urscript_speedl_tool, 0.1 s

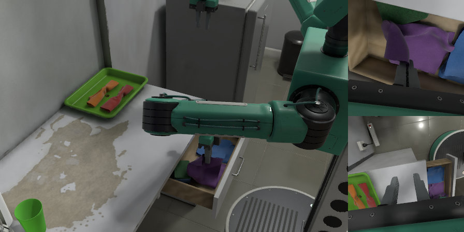R 128 620 1403, 1 100 0, 91 -1 -42, 30. L 141 979 961, 1 97 -26, 39 23 89, 2. Base. Camera 1692, 0 62 78, 100 -1 0

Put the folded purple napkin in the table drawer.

speedl(in_tool([0.000, 0.000, 0.000, 0.00, 0.00, 0.00]), a=5) # right
rq_move(186) # right
speedl(in_tool([0.007, 0.049, 0.034, 0.23, 0.00, -0.03]), a=5) # left
rq_move(247) # left
set_base([0.000, 0.000, 0.00])
